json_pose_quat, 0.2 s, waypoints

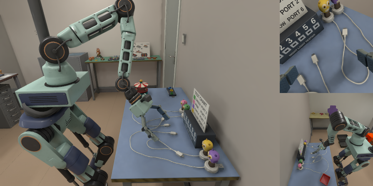R 495 -97 51, 65 -25 -72, -46 -88 -12, 138. Camera 399 -657 497, -1 91 -42, 100 0 -3
{"arm": {"position": [0.495, -0.097, 0.051], "rotation": [0.036, 0.894, -0.243, 0.374], "gripper": 0.138}}

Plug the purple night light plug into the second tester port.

{"arm": {"position": [0.500, -0.089, 0.054], "rotation": [0.044, 0.901, -0.193, 0.386]}}
